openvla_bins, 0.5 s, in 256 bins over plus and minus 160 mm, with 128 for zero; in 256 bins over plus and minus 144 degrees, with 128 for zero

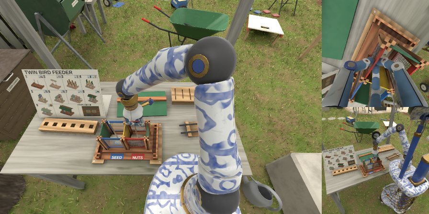R -122 79 733, 1 58 82, -2 82 -58, 5, tips 0 -13 147, 7 5 147, -7 6 146. Base. Head 0 54. Camera 1594, 0 -59 -81

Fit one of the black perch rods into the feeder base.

128 128 128 128 128 128 27 128 126 128 132 130 129 124 130 129 128 128 128 128 128
